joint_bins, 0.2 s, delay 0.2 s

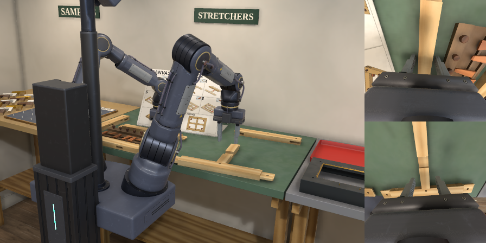R joints -24 -3 -36 113 -24 66 -10, 332 -342 90, 0 0 -100, 12 -99 0, 53. L joints -27 37 0 98 -22 56 -46, 439 35 14, 0 1 -100, -100 -5 0, 50. Torso joints 453. Base. Camera -885 -812 560, 84 46 -30, 49 -87 2

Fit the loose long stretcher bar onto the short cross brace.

118 126 147 143 129 131 199 123 131 115 129 127 130 140 122 117 128 128 128 128
